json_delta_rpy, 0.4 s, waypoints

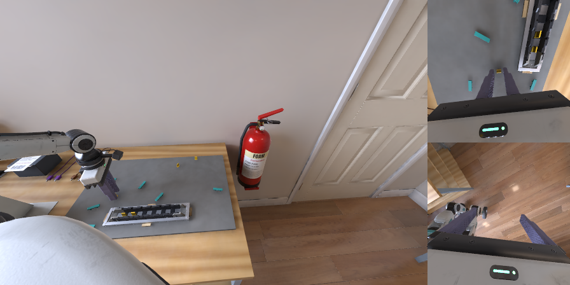R 341 -378 294, 0 0 -100, 0 -100 0, 128. L 243 572 34, -1 0 -100, -67 -74 0, 26. Base. Head 31 37. Camera 144 45 560, 68 42 -60, 52 -85 0

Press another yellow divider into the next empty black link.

{"right": {"position": {"x": 0.0, "y": 0.0, "z": -0.1}}, "left": {"position": {"x": 0.0, "y": -0.1, "z": -3.5}, "rotation": {"roll": -0.1, "pitch": -0.6, "yaw": 0.0}, "grip": 0.00}, "base": {"forward": -0.1, "left": 0.0, "turn_left": 0.0}}
